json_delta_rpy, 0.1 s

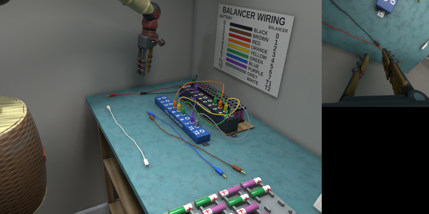R 713 307 134, -8 16 -98, -88 -47 0, 40. Base. Camera 239 -877 576, 38 80 -45, 90 -43 0

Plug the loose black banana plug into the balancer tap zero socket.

{"arm": {"position": {"x": 1.1, "y": -0.7, "z": -10.3}, "rotation": {"roll": -0.1, "pitch": 0.2, "yaw": 6.1}, "grip": 0.19}}
